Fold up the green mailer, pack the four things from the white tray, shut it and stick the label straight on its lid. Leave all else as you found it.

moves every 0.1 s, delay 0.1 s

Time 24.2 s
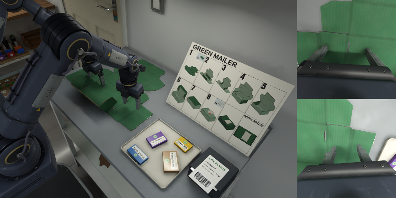C543 R492675423502600502579499439060e455569371 L434680476506600506571500429110e371571465

R552512517498514501500
R538508513498510501500
R518504506
hold
hold
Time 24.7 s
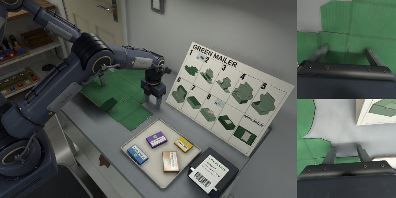C543 R507679428500600498570499429060e462581378 L434680476506600506571500429110e371571465

hold
R499500500
R500504501500500499500 L499511499
R500508503 L499512499
R497506505
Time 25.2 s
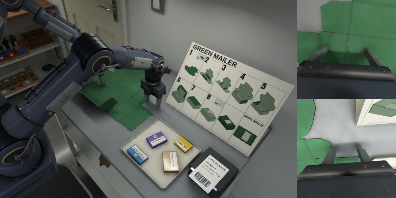C543 R507680428501600499570498429060e462582379 L434680476506600506571500429110e371571465

R494502507
R493501506
R494499505
R494493505502499501500
R493485507503499502500
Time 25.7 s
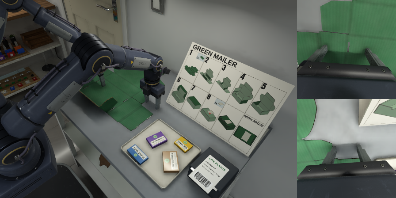C543 R507680430502600498570497428058e461582380 L434680476506600506571500429110e371571465

R488476511505500504500
R484472515507500507500
R487477512510499511500
R491487508513499513500
R487502512512500513500
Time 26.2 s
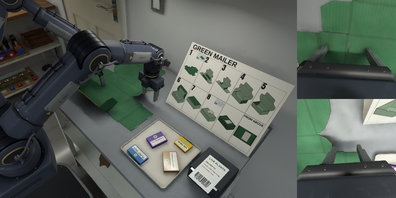C543 R503669433491599509570513430059e463579373 L434680476506600506571500430110e371571465

R478511521511500511500
R479518520510500510500
R486518512510500510500
R490510509508500508500
R489498510506500505500
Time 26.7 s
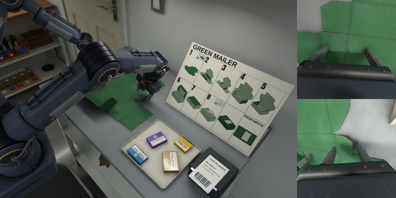C543 R494676442472591529564540435060e468586371 L434680476506600506571500430110e371571465

R488485511502500501500
R487478512498501498500
R482479517493500494500
R478486521490500490500
R475496524489500488500
